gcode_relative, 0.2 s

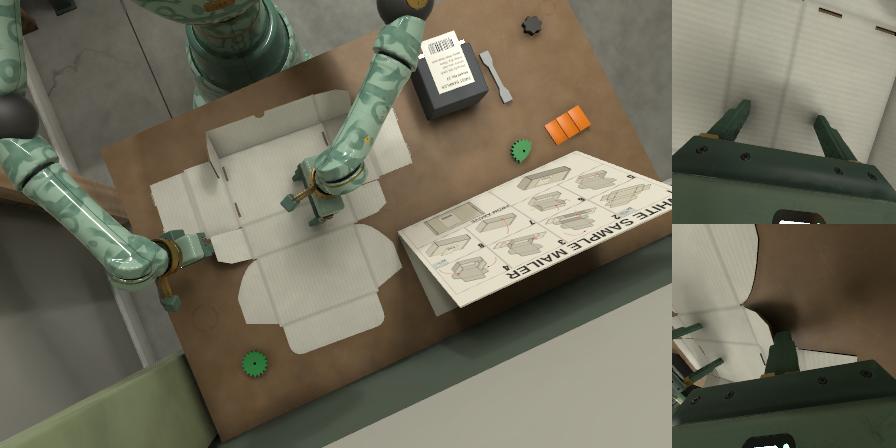R 572 -186 29, 0 42 -91, 2 -91 -42, 0. L 539 31 17, 0 -35 -94, -100 -1 0, 89. Base. Camera 696 33 1051, -8 4 -100, 34 94 1

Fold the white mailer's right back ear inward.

T1 G91 G1 X-3.0 Y15.2 Z17.3 A-3.5 B-2.8 C8.1 S0.2
T2 G91 G1 X0.0 Y0.0 Z0.0 A0.0 B0.0 C0.0 S90.0
